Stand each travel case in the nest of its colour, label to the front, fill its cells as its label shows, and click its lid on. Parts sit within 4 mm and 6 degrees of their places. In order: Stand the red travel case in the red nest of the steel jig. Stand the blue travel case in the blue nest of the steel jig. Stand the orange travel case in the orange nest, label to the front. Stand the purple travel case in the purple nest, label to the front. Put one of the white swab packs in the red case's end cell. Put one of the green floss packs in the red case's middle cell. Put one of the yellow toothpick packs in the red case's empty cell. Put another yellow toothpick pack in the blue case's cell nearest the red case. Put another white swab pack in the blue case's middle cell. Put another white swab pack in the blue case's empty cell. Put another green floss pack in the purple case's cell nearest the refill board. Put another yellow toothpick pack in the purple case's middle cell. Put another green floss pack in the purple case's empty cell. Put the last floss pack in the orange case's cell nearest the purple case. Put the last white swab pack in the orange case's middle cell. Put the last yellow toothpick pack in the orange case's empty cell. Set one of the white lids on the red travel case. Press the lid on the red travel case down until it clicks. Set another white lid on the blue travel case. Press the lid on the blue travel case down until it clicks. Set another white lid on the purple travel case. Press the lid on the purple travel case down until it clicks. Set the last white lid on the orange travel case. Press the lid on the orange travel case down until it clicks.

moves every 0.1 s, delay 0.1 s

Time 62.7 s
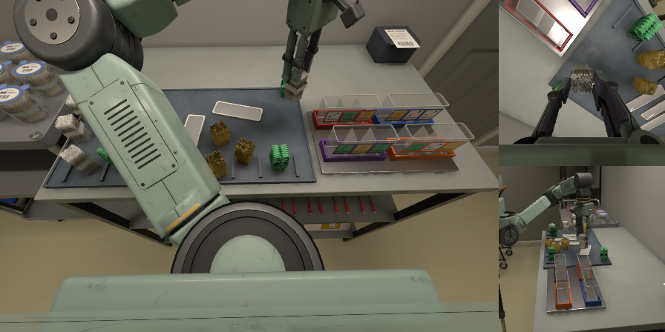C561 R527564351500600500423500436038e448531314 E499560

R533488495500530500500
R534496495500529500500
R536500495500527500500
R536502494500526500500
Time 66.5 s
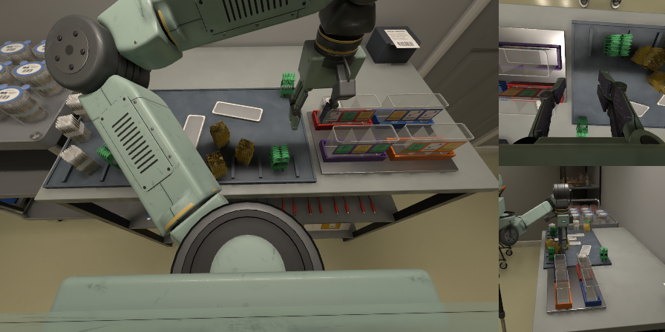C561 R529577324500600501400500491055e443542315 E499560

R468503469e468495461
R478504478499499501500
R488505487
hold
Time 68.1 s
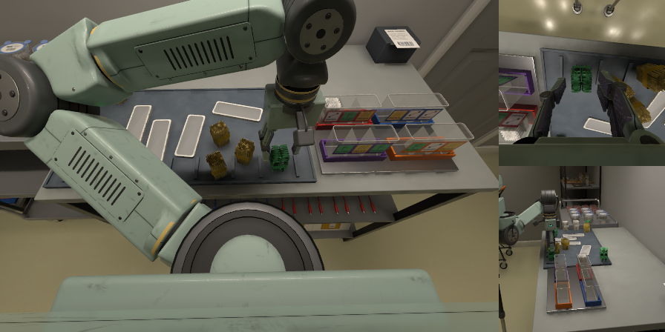C561 R515585311500600500401500488055e428545301 E499560

R500500500500501500481
hold
hold
hold
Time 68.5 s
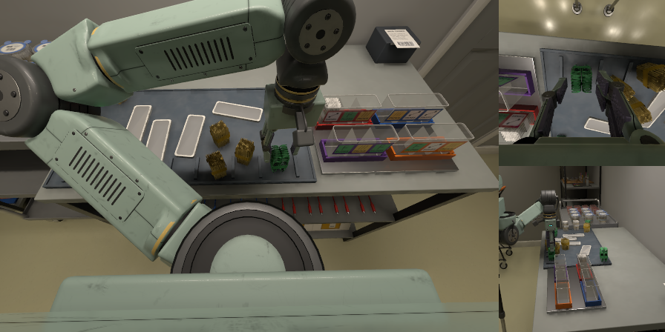C561 R515585311500600500401500489047e428545301 E499560

hold
hold
R500499500
R500492500
R501482501
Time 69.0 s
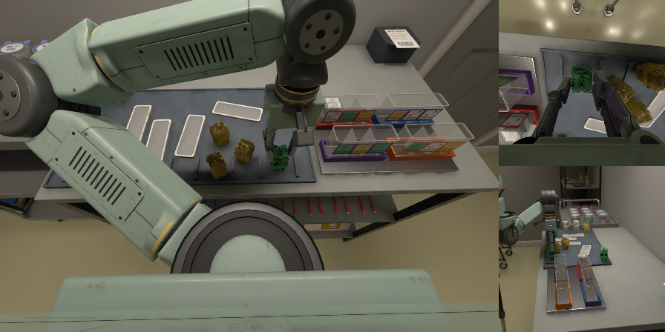C561 R515585311500600500401500489038e428545301 E499560

R506470504
R512460509
R520460515500501500500e524472511
R527464521500502500500e530472516
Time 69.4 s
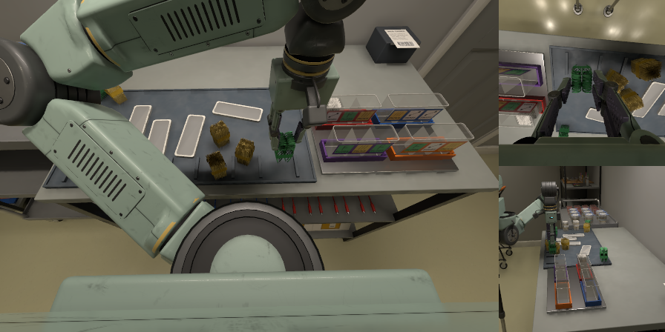C560 R518573313500600500401500489038e432539303 E499560

R534475526500502500500e535477520
R538484529500502500500e538482522
R540491531501502500500e539487523
R542496532501502499500e540490522
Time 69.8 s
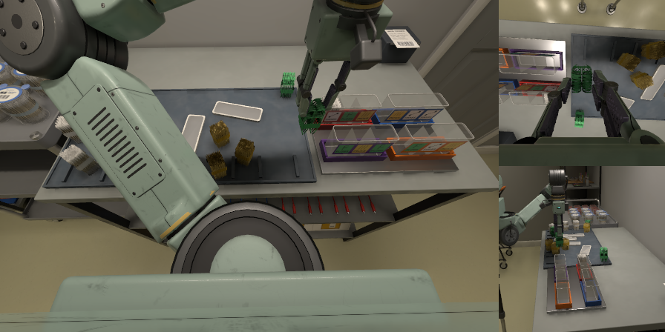C561 R531561323499600499400499492038e447529311 E499560

R542500532501502499500
R542502533501503499500
R541503532
R538504529501502500500
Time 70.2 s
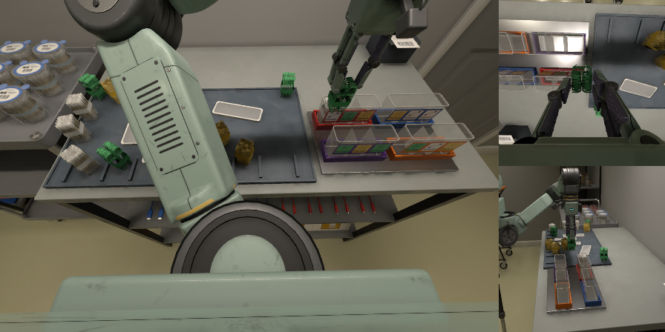C561 R549560337500600499400500495038e464526320 E499560

R529505522
R519506515
R509504508
hold
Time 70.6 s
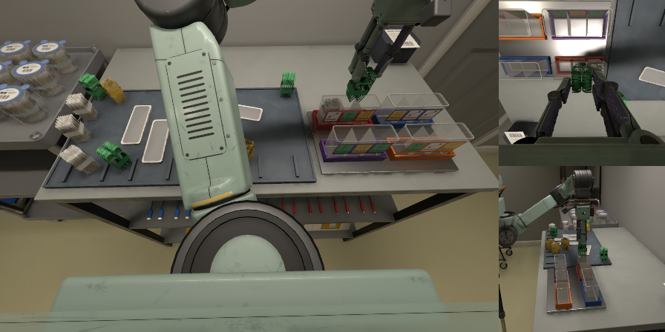C561 R561562347499600500400499497038e478526326 E499560

hold
hold
hold
R500505500
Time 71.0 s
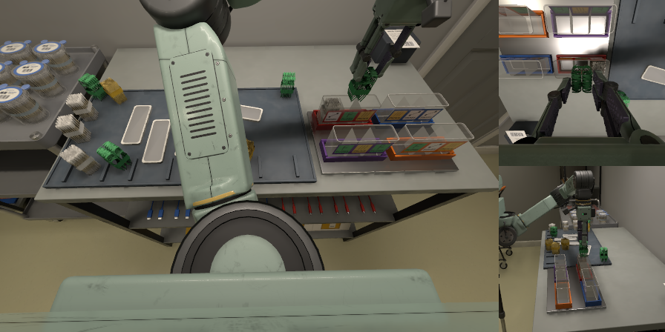C561 R562562348500600500400500497038e478526326 E499560

R500509500
R499512500
R500514500
R500518500500499499500
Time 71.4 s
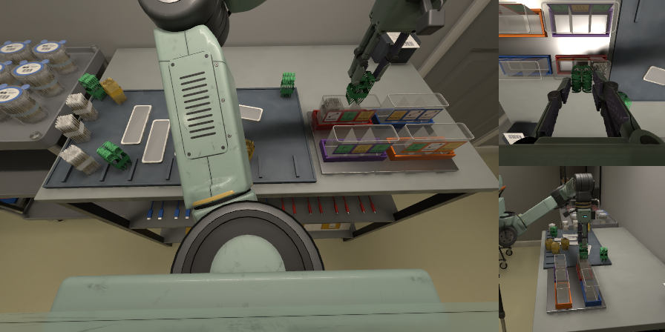C561 R562565348500600500400500497038e478528327 E499560

R500522500
R500525501
R500525500
R500518500
